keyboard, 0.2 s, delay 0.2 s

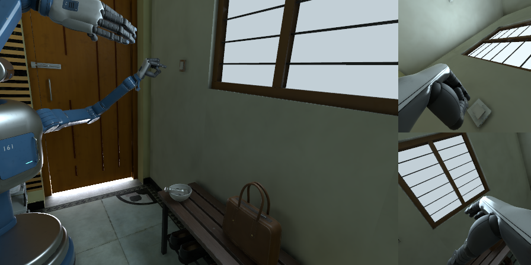R -327 -125 849, 29 40 87, 96 -16 -25, 136, tips 21 -16 175, 30 148 177, 6 149 178, -18 150 173, -40 147 146. L -259 -42 1629, 92 -10 38, -4 93 36, 0, tips 30 -62 114, 25 -68 177, 9 -62 106, -14 -57 94, -31 -55 85. Camera 780, 2 26 97, 100 -7 0

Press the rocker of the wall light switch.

L> a1 f1
